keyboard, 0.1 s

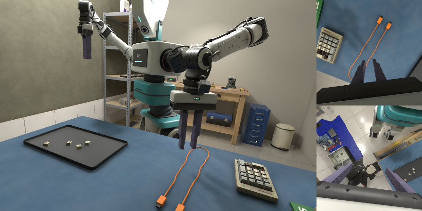R -415 -9 986, 0 100 0, 51 0 -86, 128. L 110 237 465, 1 100 0, -98 1 -19, 28. Camera 316, 2 25 97, 100 -8 0

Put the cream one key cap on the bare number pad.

L> a26 w5 e1
